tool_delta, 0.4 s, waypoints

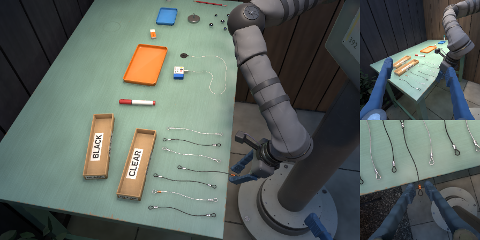R 165 823 422, -41 91 11, 27 0 96, 22. L 209 585 171, -52 7 85, 82 31 48, 124. Camera 830, -1 79 61, 100 1 0

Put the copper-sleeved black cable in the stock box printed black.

R497500505500500500478 L500500500
